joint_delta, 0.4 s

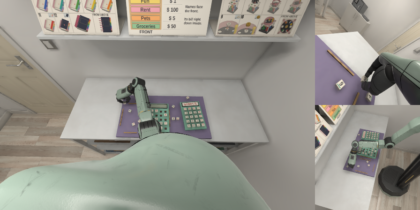R joints -32 30 62 41 -79 -86, 531 444 928, 10 13 -99, -38 92 9, 6, tips 20 39 148, 21 74 150, 8 53 81, -13 49 72. Torso joints 788. Base. Camera 95 22 1754, 50 16 -85, 31 -95 0

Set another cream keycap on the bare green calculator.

R512421636453543651494t502514496i502486496m500500496r500502496 B500500500
